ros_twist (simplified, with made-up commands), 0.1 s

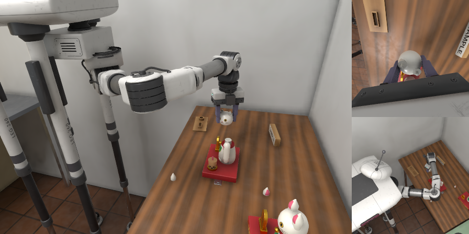R 685 49 106, 1 0 -100, 95 30 1, 53. Base. Camera 677 -744 531, -21 86 -47, 98 21 -4

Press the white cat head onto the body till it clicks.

twist: {linear: {x: 0.013, y: -0.212, z: 0.094}, angular: {x: 0.01, y: 0.04, z: -1.67}}
gripper: {position: 0.040}
cmd_vel: {linear: {x: 0.000, y: 0.000}, angular: {z: 0.00}}
